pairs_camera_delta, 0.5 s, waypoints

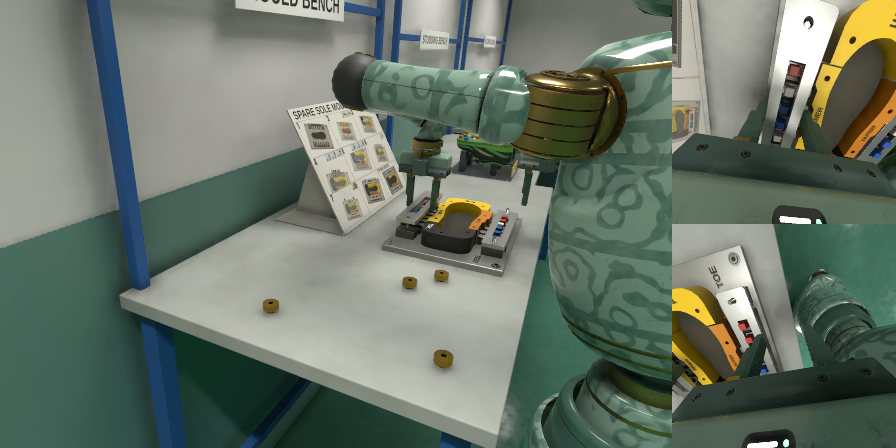R 450 -48 992, -2 93 37, 89 19 -42, 53. L 203 -50 1075, -2 93 37, 89 19 -42, 46. Base. Camera 409, 3 -93 -37

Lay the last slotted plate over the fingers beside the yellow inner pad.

R: position x=+0 y=+0 z=+0 | L: position x=-1 y=+14 z=+5 grip=-10 | base forward=+0 left=+0 turn_left=+0.0
